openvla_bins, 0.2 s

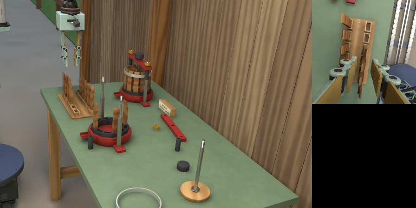R -424 -212 1813, -8 92 38, -89 11 -44, 34. Base. Camera 832, 9 -91 -40

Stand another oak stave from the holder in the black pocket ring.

116 148 154 128 128 128 49 128 128 128
